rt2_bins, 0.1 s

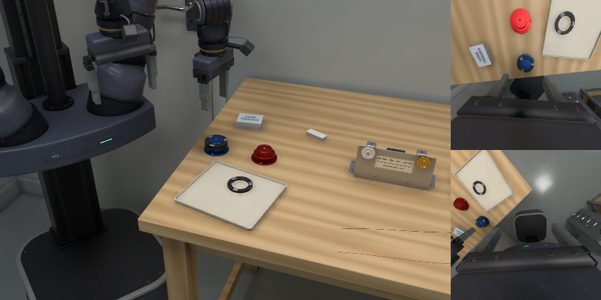R 444 38 268, 0 0 -100, 0 -100 0, 110. L 381 286 150, 0 0 -100, 44 -90 0, 73. Camera 1317 -276 705, -71 45 -54, 54 84 -2

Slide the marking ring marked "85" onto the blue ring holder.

0 128 128 128 128 128 128 0 128 128 129 128 128 128 86
